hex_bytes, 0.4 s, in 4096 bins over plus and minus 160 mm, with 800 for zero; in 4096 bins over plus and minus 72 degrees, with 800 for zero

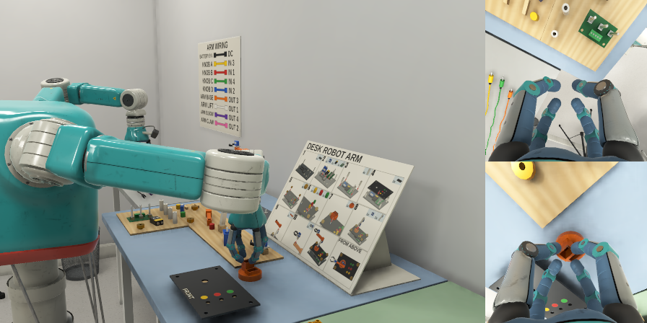R 9 409 985, 0 100 0, 52 0 -86, 23, tips 0 -18 122, 18 0 122, 0 18 122, -17 0 122. L -349 291 1499, 2 100 1, 16 1 -99, 26, tips 0 20 123, 19 0 123, 0 -19 123, -19 0 123. Base. Camera 450, 0 19 98, 100 1 0

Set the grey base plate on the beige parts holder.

91D66B670844864993CB58007E880B82C80081880082F81A7D280081ABA68388C581387F664CB0800800800800800800800800800800800800800800800
